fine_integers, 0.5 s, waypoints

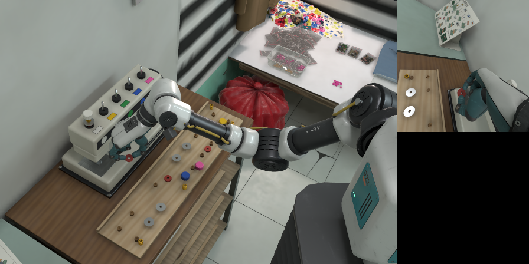R 559 -305 182, 1 0 -100, 94 35 1, 8, tips 18 30 107, 18 62 108, 6 45 64, -10 41 58, -22 41 52. Base. Camera 439 495 1207, -5 -66 -75, -100 0 7
55850,-30518,18154,17941,25723,69,802,1792,3033,10671,1779,6205,10808,645,4466,6405,-1032,4129,5762,-2169,4097,5217,0,0,0

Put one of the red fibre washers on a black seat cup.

58490,-39074,26473,24911,19144,-5,0,1789,3188,10497,1911,5784,10660,646,4468,6396,-1051,4147,5751,-2119,4059,5233,-6,-16,1
